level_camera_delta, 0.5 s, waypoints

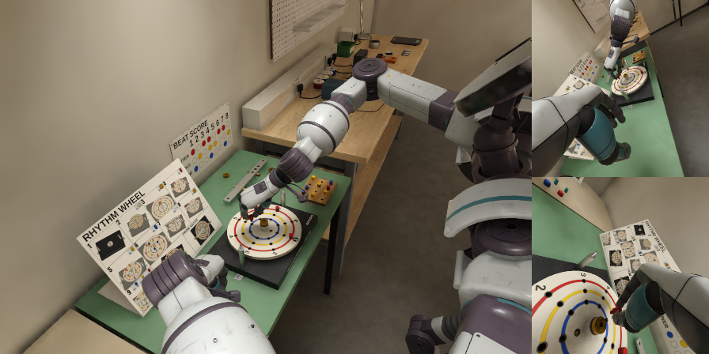R -78 803 873, -19 94 30, -94 -9 -32, 0, tips 21 44 153, 25 73 155, 8 55 79. L -145 708 482, -1 100 0, -5 0 -100, 42, tips 22 -27 153, 34 -89 154, 9 -89 154. Base. Camera 923, -2 60 80, 100 4 0

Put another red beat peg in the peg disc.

R446519463500500501500t502510498i501490497m500501500 L500500500500500500500t500500500i500500500m500499500 B500500500
